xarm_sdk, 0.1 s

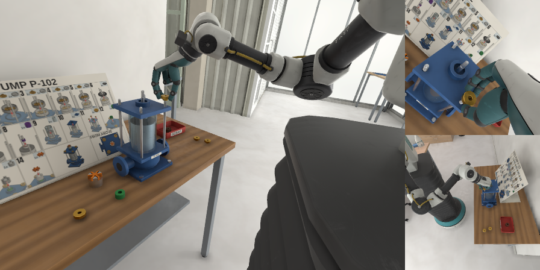R 451 -422 251, 2 1 -100, 98 -19 1, 20, tips 15 28 124, 24 63 125, 6 62 125, -10 42 56, -22 42 51. Base. Camera 211 210 435, 16 -90 -42, -97 -22 10
arm.set_servo_cartesian([451.1, -421.6, 250.7, 179.2, -0.6, 79.1])
arm.set_gripper_position(176)
arm.move_thumb(15.0, 27.9, 124.2)
arm.move_index(24.1, 63.2, 125.4)
arm.move_middle(5.7, 62.4, 125.3)
arm.move_ring(-10.3, 42.2, 55.8)
arm.move_little(-21.9, 41.6, 50.5)
base.move(0.0, 0.0, 0.0)

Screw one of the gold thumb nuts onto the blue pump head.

arm.set_servo_cartesian([450.8, -421.5, 243.3, 179.2, -0.6, 79.1])
arm.set_gripper_position(44)
arm.move_thumb(16.0, 42.5, 120.3)
arm.move_index(22.8, 55.7, 123.3)
arm.move_middle(5.6, 55.7, 122.8)
arm.move_ring(-10.5, 42.4, 55.7)
arm.move_little(-21.2, 40.8, 51.0)
base.move(0.0, 0.2, 0.0)
